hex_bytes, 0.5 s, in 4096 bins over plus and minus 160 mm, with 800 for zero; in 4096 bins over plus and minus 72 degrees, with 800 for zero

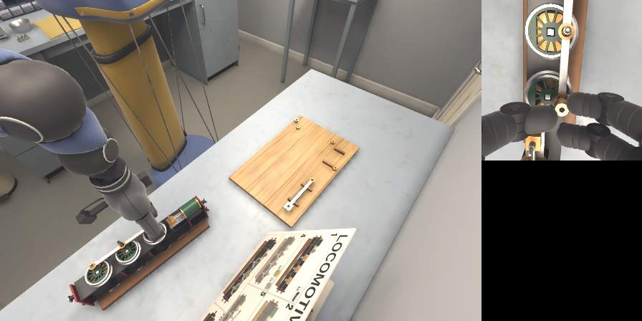R -230 524 234, 1 100 2, -66 -1 75, 3, tips 0 -15 159, 15 13 161, -15 6 158. Camera 633, -3 79 61, 100 3 0

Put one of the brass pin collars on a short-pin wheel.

7FD80286A800800800FFF800800800800800800800800800
